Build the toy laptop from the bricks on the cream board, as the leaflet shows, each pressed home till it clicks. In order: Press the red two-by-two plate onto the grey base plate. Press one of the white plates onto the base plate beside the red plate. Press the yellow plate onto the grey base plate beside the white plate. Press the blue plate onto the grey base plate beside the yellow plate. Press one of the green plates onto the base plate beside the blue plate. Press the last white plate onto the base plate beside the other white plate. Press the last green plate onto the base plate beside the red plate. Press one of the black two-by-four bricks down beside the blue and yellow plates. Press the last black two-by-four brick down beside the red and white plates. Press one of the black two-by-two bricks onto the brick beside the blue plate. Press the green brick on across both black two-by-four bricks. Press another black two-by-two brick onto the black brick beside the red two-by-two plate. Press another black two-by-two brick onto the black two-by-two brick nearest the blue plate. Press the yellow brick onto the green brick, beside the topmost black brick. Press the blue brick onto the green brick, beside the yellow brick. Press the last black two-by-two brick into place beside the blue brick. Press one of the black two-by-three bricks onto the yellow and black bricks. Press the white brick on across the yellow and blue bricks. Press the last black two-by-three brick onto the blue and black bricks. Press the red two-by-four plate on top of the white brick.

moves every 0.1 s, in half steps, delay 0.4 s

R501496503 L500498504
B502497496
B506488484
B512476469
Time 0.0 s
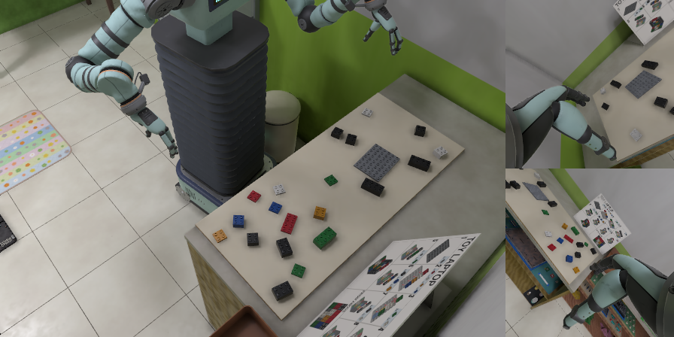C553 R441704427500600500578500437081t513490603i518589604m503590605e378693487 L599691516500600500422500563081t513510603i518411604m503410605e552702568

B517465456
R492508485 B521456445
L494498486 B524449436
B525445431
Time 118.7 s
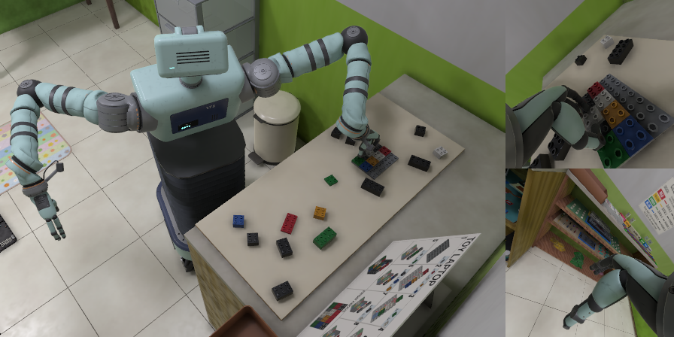C553 R358765402500600500541500409081t513490603i518589604m503590605e328721493 L597761466505599486424495435018t514482591i514441591m506463557e581695527

L497490501t500496500i500505500
L499496502504500502500i500505500
Li500505500
Lt501497500i501505500
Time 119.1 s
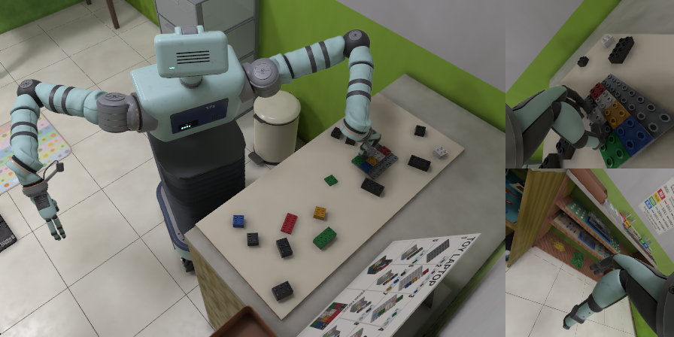C553 R358765402500600500541500409081t513490603i518589604m503590605e328721493 L597759466501600497425499434013t514480591i514444592m506464562e582696524

Lt501497500i501505500
Lt500496500i500505500
L499496502i501505500
Lt500497499i501505499
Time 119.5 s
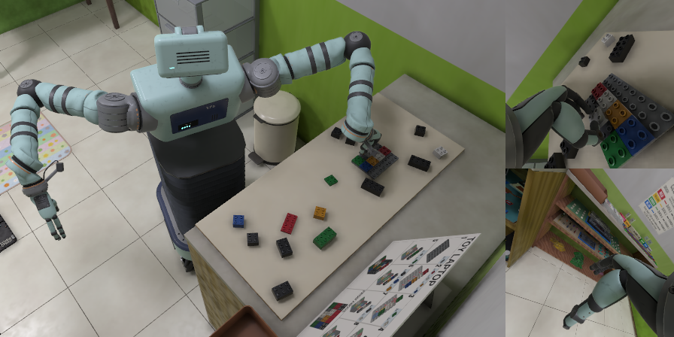C553 R358765402500600500541500409081t513490603i518589604m503590605e328721493 L597758466500600500426500433007t514476591i515449592m506464562e583697522

Lt500496499
Lt500495500i500502500
hold
Lt500496500
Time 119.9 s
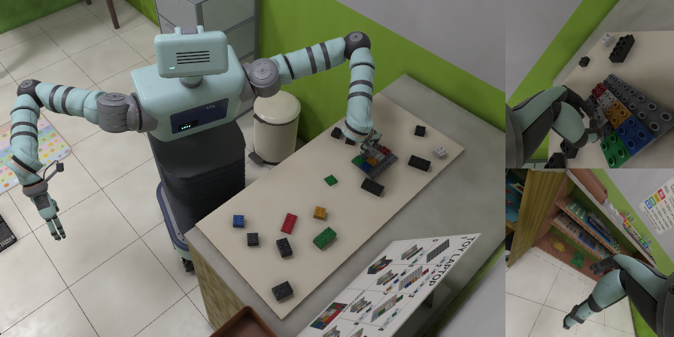C553 R358765402500600500541500409081t513490603i518589604m503590605e328721493 L597758466500600500425500433000t514473591i516455592m506464562e583697522

Lt500495500
Lt501497498i501503498
Lt501495496i501506496m500500497
Lt500498498i500503498
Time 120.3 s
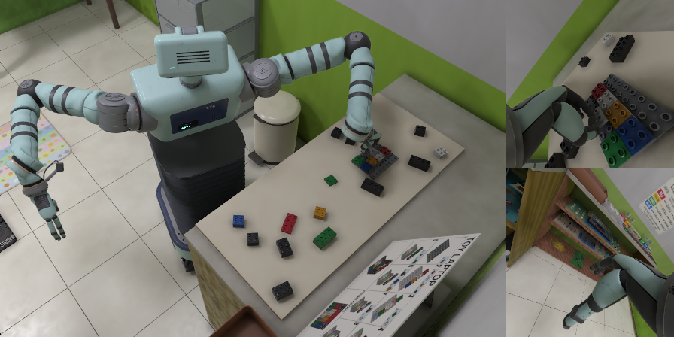C553 R358765402500600500541500409081t513490603i518589604m503590605e328721493 L597758466500600500426500433000t515468591i516457592m506464563e583697522

L499500502t500498499
L499502502m500500497
L499504502
L499506502
L499508502t501498499i501501499
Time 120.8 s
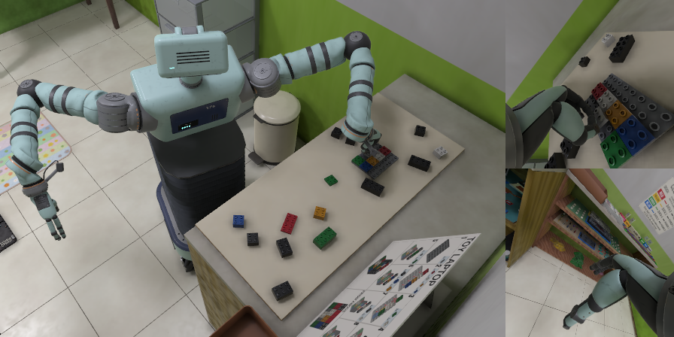C553 R358765402500600500541500409081t513490603i518589604m503590605e328721493 L597758466500600500426500433000t515467590i516458591m506464560e583697522

L501512503
L501516503
L502520501t501492496i501508495
L504524502t502486492i503514490m500499499
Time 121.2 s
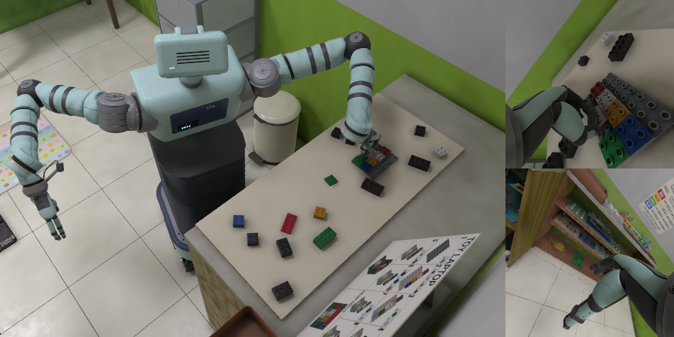C553 R358765402500600500541500409081t513490603i518589604m503590605e328721493 L597759466500600500426500433000t514467590i516458591m506464558e583697522

L503528504t503483490i503517487m500500498
L503528504m500500497
L504524505t503483491i504517489
L504508505m500500498
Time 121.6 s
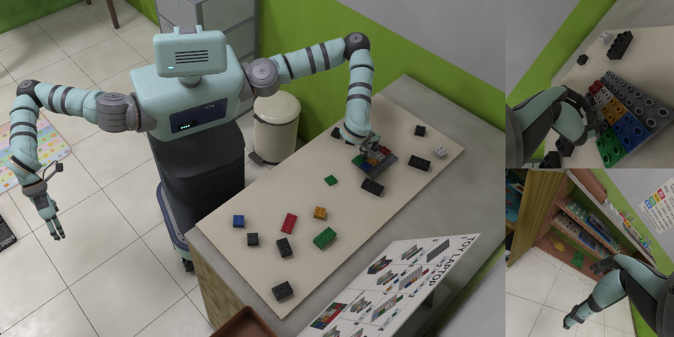C553 R357765402500600500541500409081t513490603i518589604m503590605e328721493 L596761466500600500426500433000t515466588i517457590m506464557e583697521

L503488504
L503482504501500498500t502490495i502509494m500500501
L500480504t500504500i499494499m500502503
Lt500513501i498484500m500500506
